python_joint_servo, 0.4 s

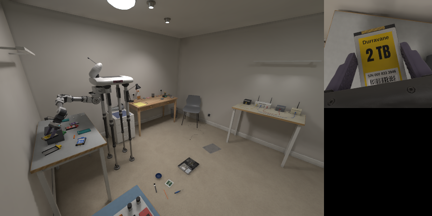R joints 3 104 -100 95 -116 68 79, 757 428 155, 58 24 -78, 39 -92 1, 69. Torso joints 678. Base. Camera 629 1843 784, -62 -71 -33, -75 66 2
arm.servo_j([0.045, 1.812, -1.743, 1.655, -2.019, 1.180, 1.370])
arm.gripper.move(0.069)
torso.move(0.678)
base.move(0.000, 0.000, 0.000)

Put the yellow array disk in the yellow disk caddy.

arm.servo_j([-0.053, 1.672, -1.852, 1.508, -2.152, 1.122, 1.442])
arm.gripper.move(0.060)
